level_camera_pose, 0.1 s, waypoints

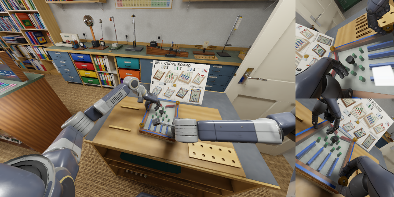R 138 487 290, 0 100 0, 31 0 95, 18, tips 15 29 124, 24 60 125, 5 63 126, -10 43 56, -22 42 51. L 28 489 464, 0 100 0, -97 0 -24, 34, tips 15 -23 124, 23 -71 125, 6 -72 125, -10 -41 65, -22 -39 58. Base. Camera 564, 0 65 76, 100 0 0
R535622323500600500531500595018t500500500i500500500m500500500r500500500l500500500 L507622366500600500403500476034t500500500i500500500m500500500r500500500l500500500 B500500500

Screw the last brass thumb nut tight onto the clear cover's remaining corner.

R535622322500600499532501595026t500496500i500505500m497504500 L506625366498600499403498476043t500506501i501495500m500496501
